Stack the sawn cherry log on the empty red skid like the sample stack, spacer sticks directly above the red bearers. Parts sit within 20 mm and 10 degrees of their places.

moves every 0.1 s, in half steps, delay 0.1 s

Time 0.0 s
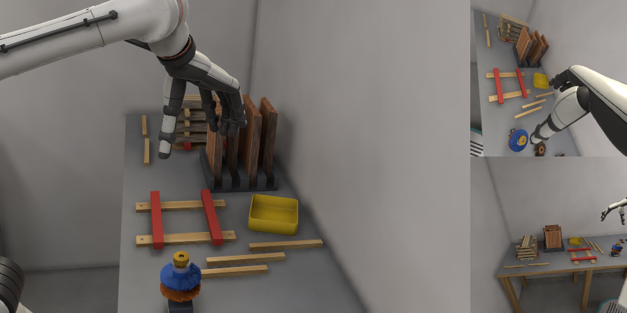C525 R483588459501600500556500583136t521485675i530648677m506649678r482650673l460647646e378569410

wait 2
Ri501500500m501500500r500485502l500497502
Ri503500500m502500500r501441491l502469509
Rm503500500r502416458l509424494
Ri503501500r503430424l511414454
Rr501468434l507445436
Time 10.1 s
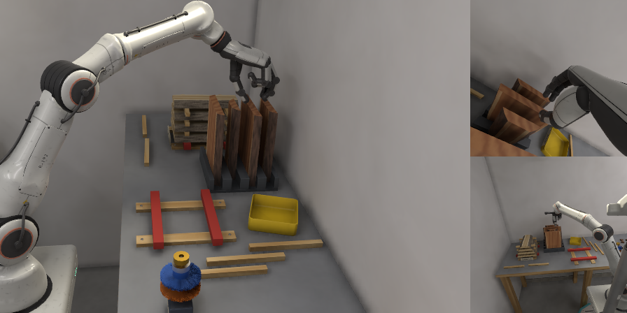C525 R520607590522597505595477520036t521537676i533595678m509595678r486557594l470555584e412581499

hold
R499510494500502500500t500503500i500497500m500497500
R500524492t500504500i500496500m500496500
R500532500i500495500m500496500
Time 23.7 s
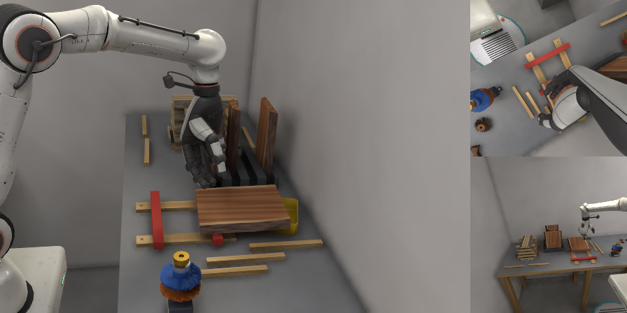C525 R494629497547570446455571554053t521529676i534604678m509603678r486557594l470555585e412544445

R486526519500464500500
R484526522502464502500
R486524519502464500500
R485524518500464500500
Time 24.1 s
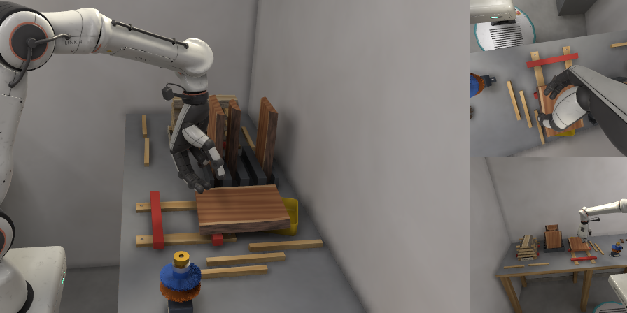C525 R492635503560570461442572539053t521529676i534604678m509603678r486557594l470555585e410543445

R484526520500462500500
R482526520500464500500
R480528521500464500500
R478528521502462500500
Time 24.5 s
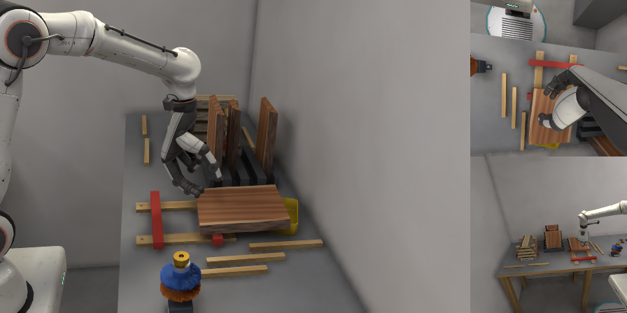C525 R489641509569569478434572521053t521529676i534604678m509603678r486557594l470555585e407542445

R476526520502462500500
R476524520500464500500
R476528522500462500500
R480536519502468500500
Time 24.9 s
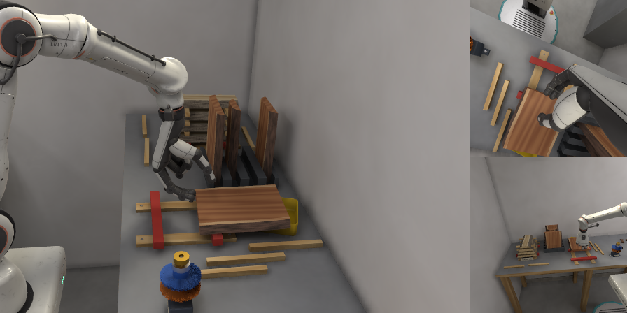C525 R484648515573569498431573501053t521529676i534604678m509603678r486557594l470555585e405541444

R483544514502472500500
R490544508500482500500
R495538503
R498522498
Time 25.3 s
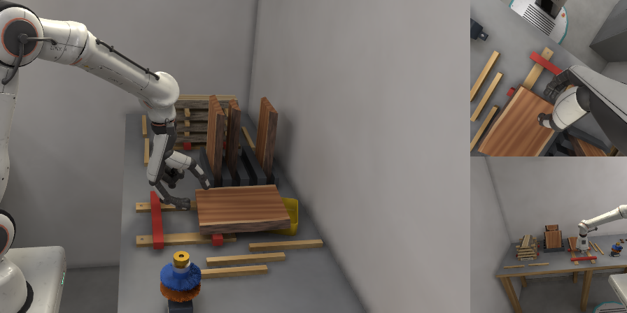C525 R481657519572568511433573489053t521529676i534603678m509603678r486557594l470555585e405542445

hold
hold
hold
hold
hold
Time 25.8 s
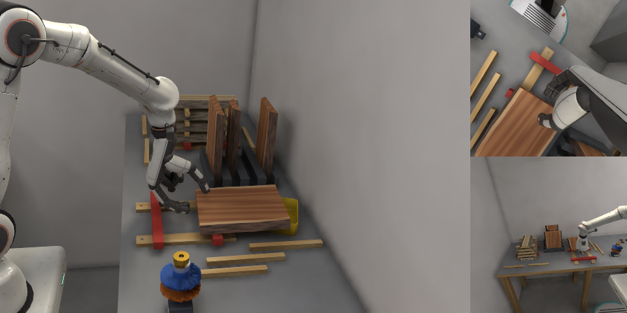C525 R481659519572568511432573490053t521529676i534603678m509603678r486557594l470555585e405542446

hold
R500500500
hold
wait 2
R504512501
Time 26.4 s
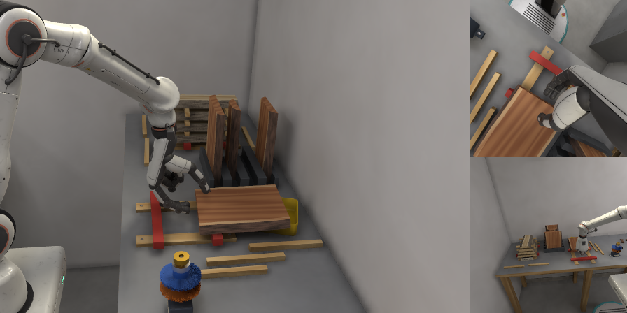C525 R481659519572568511432573490053t521529676i534603678m509603678r486557594l470555585e406542446

R508526507
R512536508
R512534508502498500500
R515526505
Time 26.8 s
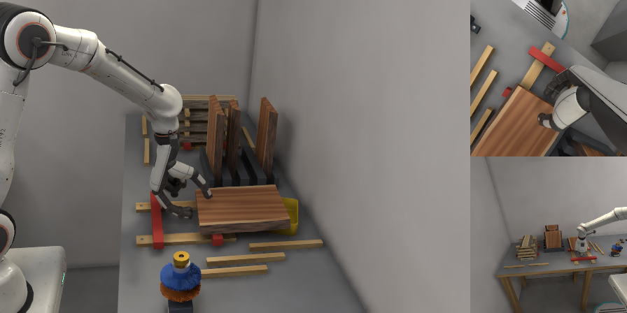C525 R483665521572568511432573490053t521529676i534603678m509603678r486557594l470555585e408544450

R521512504
R525504503
R525500503
R523498501500500498500
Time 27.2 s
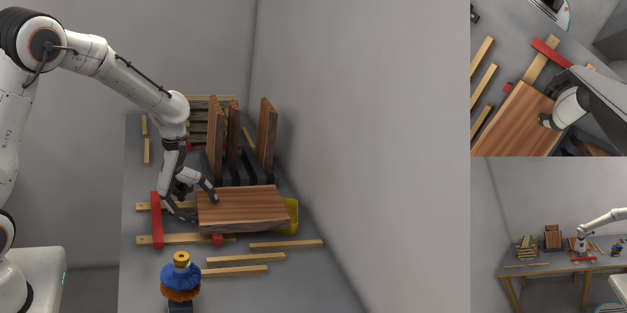C525 R488668522572568512433573490053t521529676i534603678m509603678r486557594l470555585e411546453

R519494502
R510494500501500496500
R500492498502500491500
R495490497502500489500
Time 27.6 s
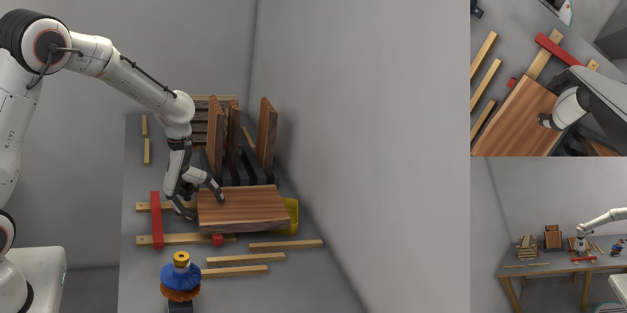C525 R492667523574567512434575490053t521529676i534603678m509604678r486557594l470555585e413547454

R495488497502500489500
R495488497503500487500
R493490497502500483500m500499499
R491492498502500479500i500499499
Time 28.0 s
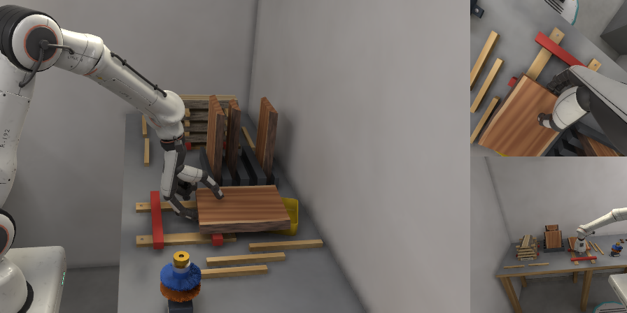C525 R491665523580559513441581491054t521529676i534604679m509606679r486557594l470555585e410545452

R489492496503500477500
R489492496505500478500i499499499m500497499
R491490496505500478500
R491490496503500477500m501496499
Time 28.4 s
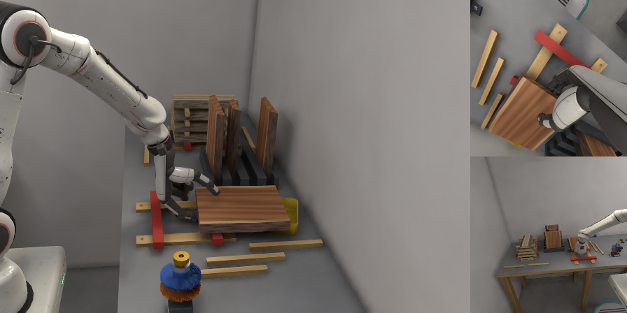C525 R489663523588545514456589493055t521529676i534605678m509606678r486557594l470555585e406544450

R491492498503500477500i500498500
R493492497502500481500i500496500m500494499
R495492497501500487500
R498496498503500493500i500495499m499494499
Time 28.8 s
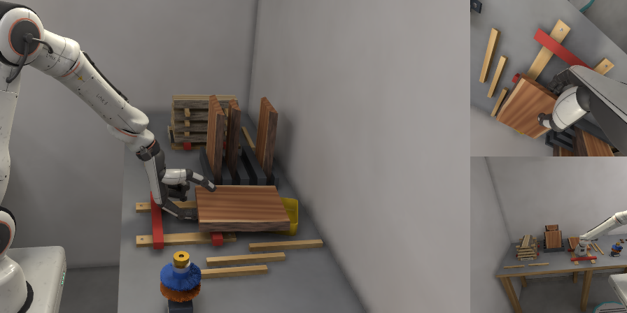C525 R488661523594531515470595495054t521529676i534605678m509605678r486557594l470555585e403543450

Ri500496500
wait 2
Rt500502500i500499500m500498500
Rt500504500m500500501
Ri500500499m500501500
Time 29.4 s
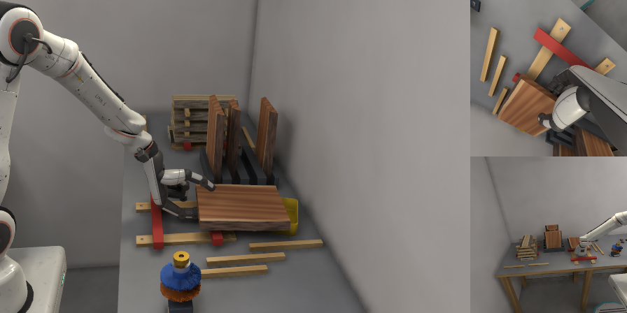C525 R488661523595529515471596496052t521529676i534603678m509603678r486557594l470555585e403543450

Rt500504500
Rt500503500i500499500m500499499
Rt500503500i499500500
Rt500503500m500499499
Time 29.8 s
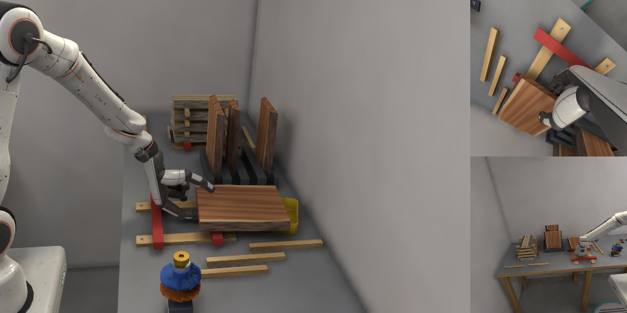C525 R488661523594529515471596496051t521534676i534606678m509606678r486557594l470555585e403543450

Ri500499500m500499500
Rt500503501i500499500
Ri500499500m500499500
Rt500503500
Rt500505499
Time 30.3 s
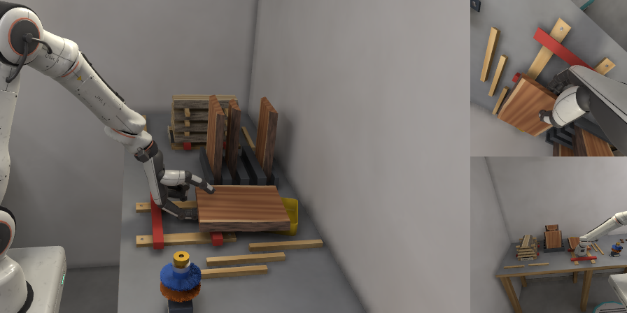C525 R488661523594529515471596496048t522539677i534608678m509608679r486557594l470555585e402543450

Rt500505499
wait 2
Rt499501500
hold
Rt500501500
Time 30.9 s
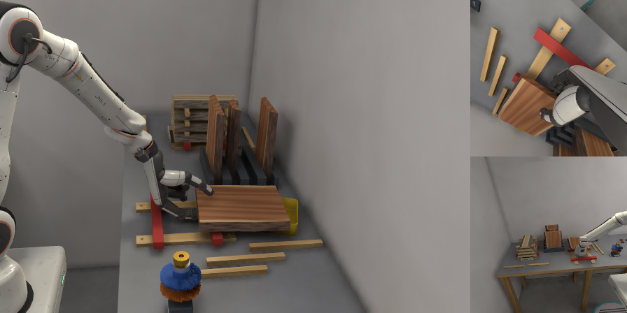C525 R488661523594529515471596496043t521544676i534608678m509608678r486557594l470555585e402543450

hold
Rt500501500
Rt500497500
Rt501505498i500494499m500494498r500500499l500500499
Rt502518494i499488498m500488497r500500496l501500496
Rt503532488i498481496m499481494
Rt503529488i498482496m499483494r500500496l501501496
Rt502520492i499485497m499486496r500500496l501501496
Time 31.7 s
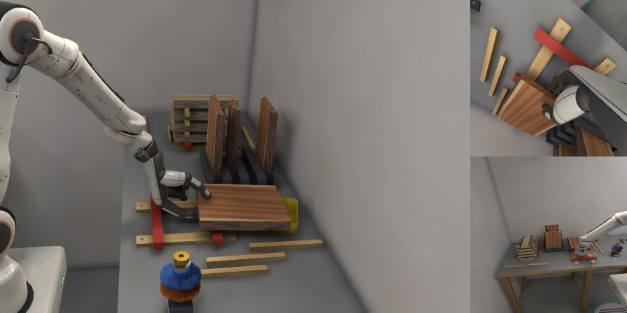C525 R488661523595529515471596496018t523560671i533599677m509599676r486557590l470555582e403543450

Rm500486496r500501496
Rm500485495r500501496l501501497
Rt502521491i498483496m500484495r500501496l500501497
Rm499483495r500501496l500501497
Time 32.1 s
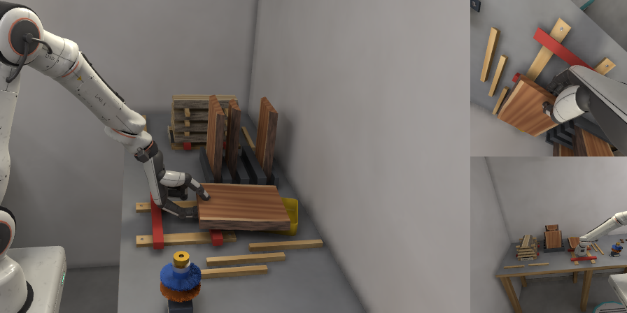C525 R488661523595529515471596496016t523561671i533598677m509599677r486557586l470557578e403543450

Rt502522491r500501496l500501497
R502494498
R504478499499500504500r499502498l500501498
R508460498498500511500
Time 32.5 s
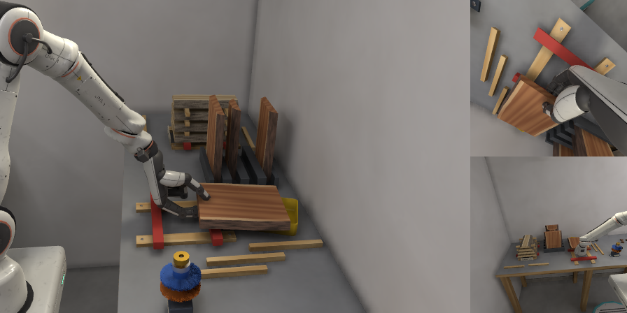C525 R488661523595529515472596496016t523561672i533598677m509598677r486558581l470558574e402543450

R516442500499502515500
R523428501498502517500r500502499l500501499
R527424502498502519500
R531426503498502519500t503524489
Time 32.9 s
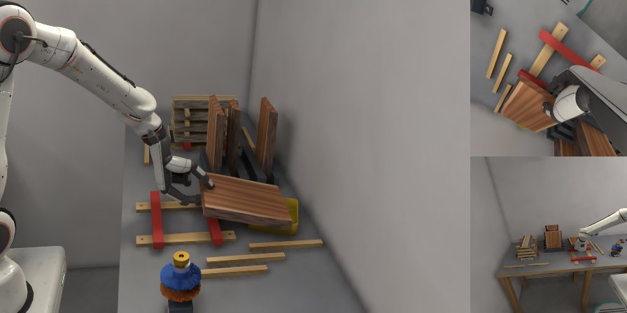C525 R491651523591538514462592494016t523560673i533597677m509597677r486560580l469559573e401541445

R538428506498500519500
R542428507498500517500t503526488i499486496m500486495
R546434506497502515500
R548436506498502511500
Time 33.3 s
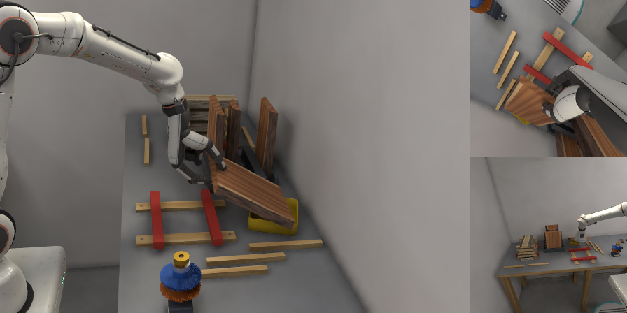C525 R498637524584552514448585492016t523559673i533596677m509596676r486561580l469560572e404541444

R548438506498500509500
R544436505499500506500
R521434502t502528486i498487497m499488496
R491436496
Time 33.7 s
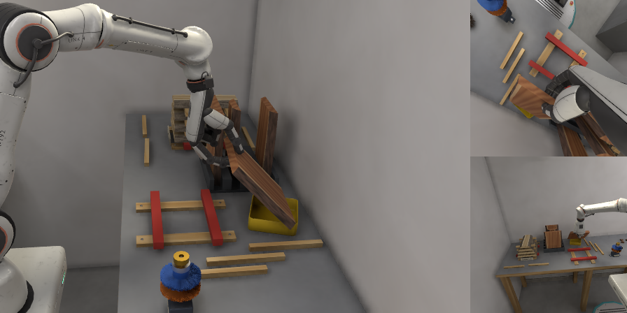C525 R508624525578561513440579491017t523558674i533596677m509596676r486561580l469560572e411544448

R452454488501498494500
R422478482
R407496479501498494500
R408502481501498494500
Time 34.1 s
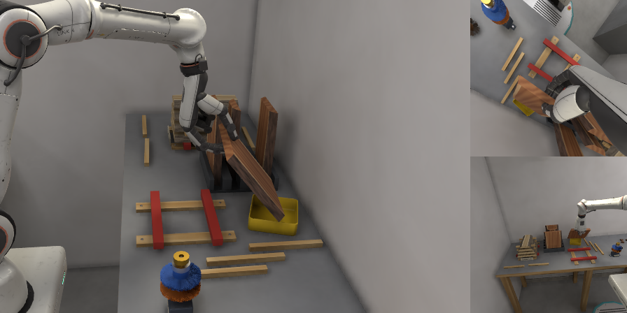C525 R500616524578561514440580490018t523558674i533597677m509596676r486561580l469560572e405541443

R410506481499496496500
R412512480499496496500
R416518480
R422518482502498498500
